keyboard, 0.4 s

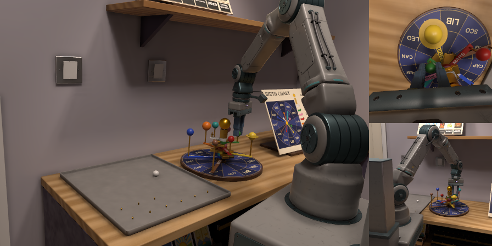R 225 288 1167, 0 100 0, -58 0 -81, 21. Base. Camera 423, 1 22 98, 100 -6 0

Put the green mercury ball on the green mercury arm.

> z16
